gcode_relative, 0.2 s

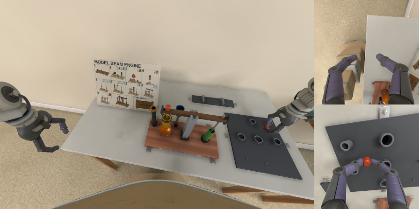R 376 -576 835, 0 0 -100, -94 33 0, 12, tips 0 -14 146, 0 14 146. L 268 372 952, 0 0 -100, 100 -8 0, 47, tips 0 32 146, 0 -31 147. Base. Head 0 52. Camera 95 -1 1386, 62 0 -79, 0 -100 0

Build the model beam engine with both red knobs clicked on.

T1 G91 G1 X-2.5 Y17.3 Z27.9 A0.0 B0.0 C0.0 S0.2
